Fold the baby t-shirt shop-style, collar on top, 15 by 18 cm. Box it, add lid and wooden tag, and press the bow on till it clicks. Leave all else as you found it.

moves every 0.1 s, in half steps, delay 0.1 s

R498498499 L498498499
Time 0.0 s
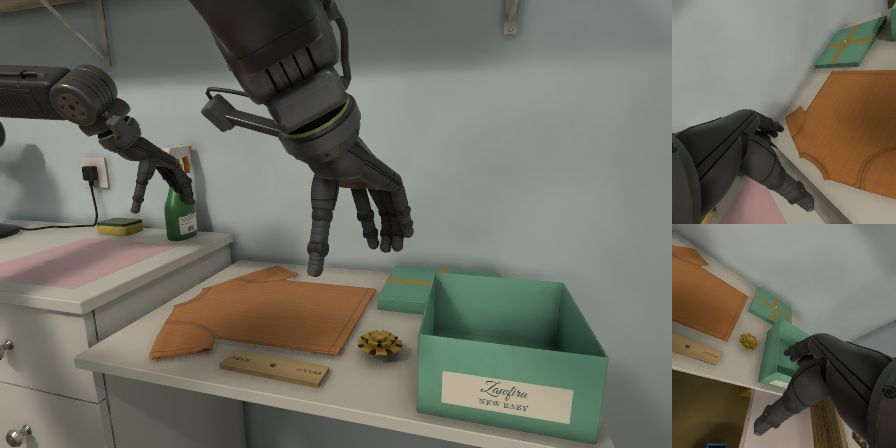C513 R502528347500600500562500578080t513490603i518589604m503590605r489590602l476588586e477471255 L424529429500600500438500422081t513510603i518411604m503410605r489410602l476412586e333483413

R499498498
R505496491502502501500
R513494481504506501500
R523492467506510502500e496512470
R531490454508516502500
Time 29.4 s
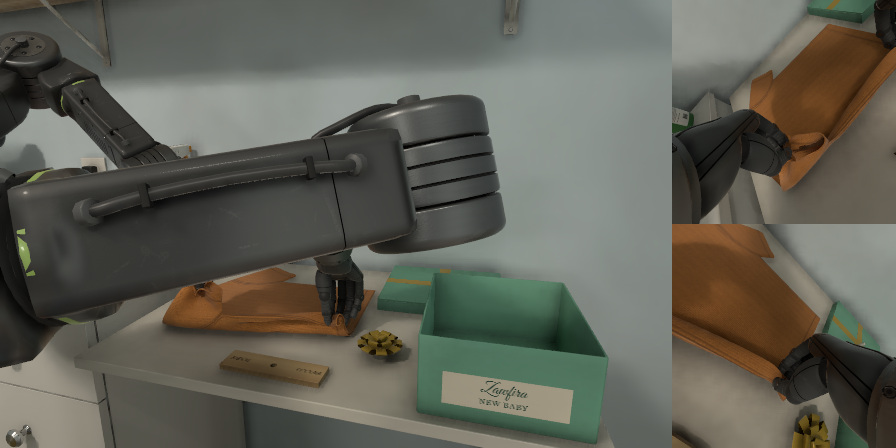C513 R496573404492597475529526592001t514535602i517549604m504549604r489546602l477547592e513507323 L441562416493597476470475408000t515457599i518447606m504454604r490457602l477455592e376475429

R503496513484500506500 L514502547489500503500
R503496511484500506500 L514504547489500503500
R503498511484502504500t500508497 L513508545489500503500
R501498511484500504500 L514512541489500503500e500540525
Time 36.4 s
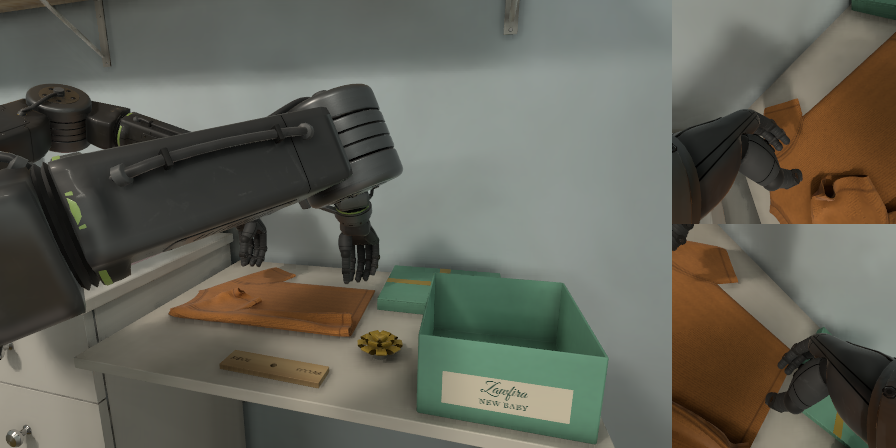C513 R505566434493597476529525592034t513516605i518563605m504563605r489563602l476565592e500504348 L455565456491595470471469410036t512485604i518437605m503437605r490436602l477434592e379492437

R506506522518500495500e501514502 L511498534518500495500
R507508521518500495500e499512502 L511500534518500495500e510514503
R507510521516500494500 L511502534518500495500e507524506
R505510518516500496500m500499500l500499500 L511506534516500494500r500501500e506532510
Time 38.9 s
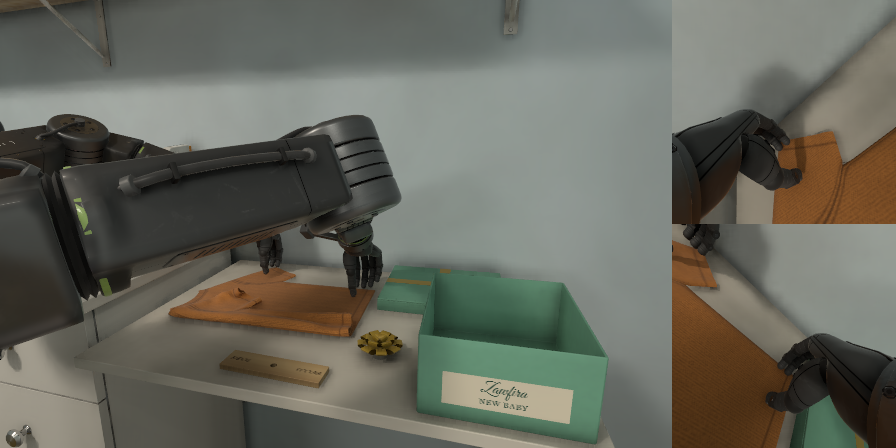C513 R508576445500600500530500595032t513517605i518562605m504562605r489562602l476564592e500511350 L461576478501600502470502405035t512484604i518438605m503437605r490437602l477435592e383505439

R499510498 L499512498
R499508498 L499510498
hold
hold
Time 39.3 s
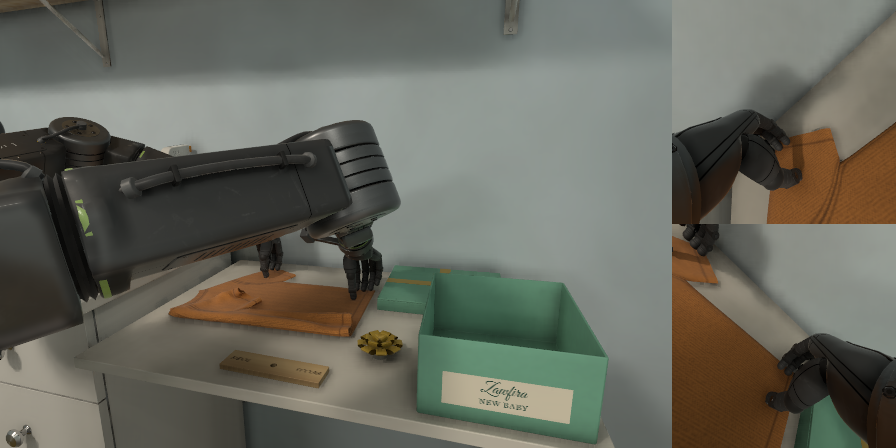C513 R508577445500600500530500595032t513517605i518562605m504562605r489562602l476564592e500512350 L461577478501600502470502405034t512484604i518438605m503437605r490437602l477435592e383506439

Lm500501500
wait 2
R499502496t500503500i500498500r500495500l501495500 L499502498t500498500i500501500r500504500l500504500
R497502495t501509498i500495499m500498499r500494500l501494500 L497502495t501492499i500504500m500502500r500506500l500506500
R498502493t501514497i499492499m500496499 L496502493t501487498i500507499m500503500
R498502493t501515496i499492498m500495499r500497500l500497500 Lt501485497i500508499m500504499r500504500
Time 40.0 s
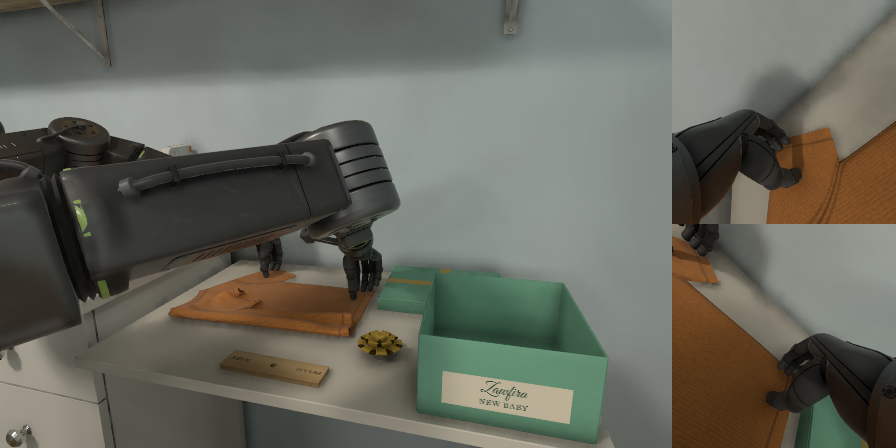C513 R508577444500600500530500595029t513519604i518560605m504561605r489559602l477560592e500512350 L461577478501600502470502405032t512482604i518439605m503438605r490440602l477438592e383506439

R498502493r500497500l500497500 L498502493t501488497i500507498m500505499r500503500l500503500
R496500493t500507499i500496499m500496500r500497500l500497500 L498500493t501492498i500506499m500505499r500504500l500504500
R496500491i500497500r500497500l500497500 L496500491t500495499r500504500
R496500491i500497500m500497500r500497500l500497500 Li500503500m500503500l500503500
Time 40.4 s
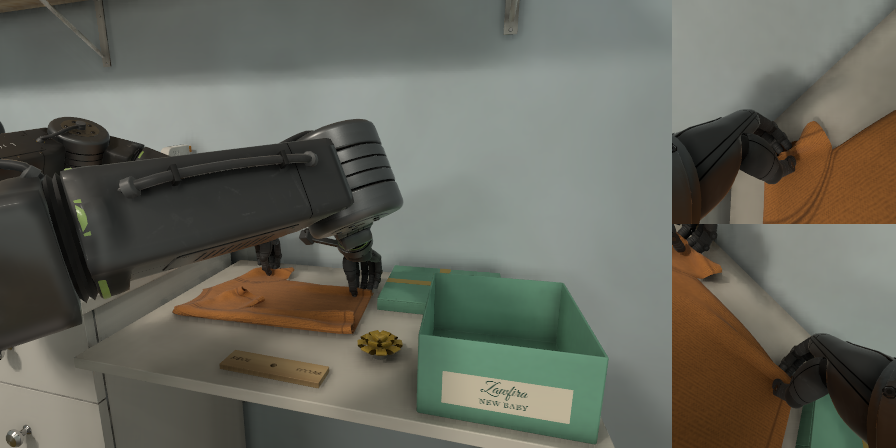C513 R508578444500600500530500595008t514533601i517553603m504556604r489555602l477556592e501511349 L460578477501600502470502405010t514468601i518447604m503443604r490445602l476443592e383506439

R496500491t500503500i500496500m500497500r500497500l500497500 L496500493t500497499i500503499m500503500r500503500l500503500
Rt500503499i500496499m500497500r500497500l500497500 L496500493t500497499i500503499r500503500l500503500
R498500493t500504499i500496499m500497500r500497500l500497500 L496500491i500503500m500503500l501503500
R498500493i500496499m500497500r500497500l500497500 Lt500497500r500502500
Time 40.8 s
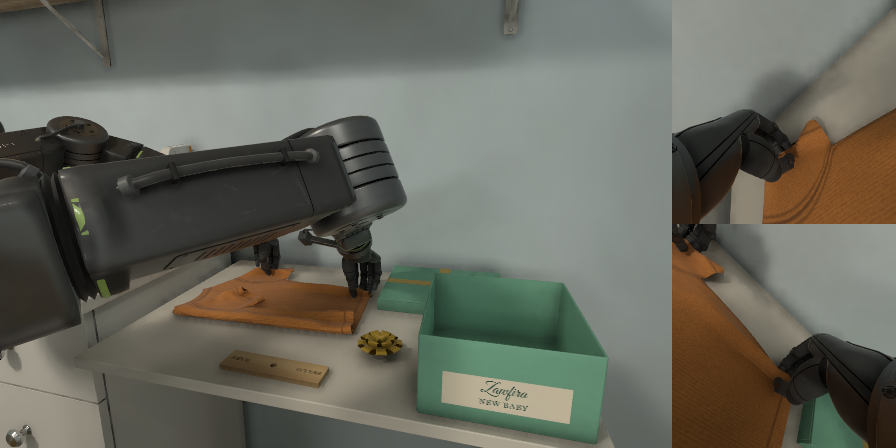C513 R507578442500600500530500595003t514535601i517550604m504552604r489551602l477552592e501511348 L460578476501600502470502405003t514464601i518450603m503447604r490449602l476447592e382506440

R498500493t500504499 L498498491i500503500l500502500
R496500493i500495499r500498500 Lt500496499i499504499m500502500r500502500l500502500
R496500493t500505498m500498499l500499500 L498500493t500496499i499505499m500503500r500502500l500502500
R496500491l500499500 L498500493t500495499r500502500l500502500
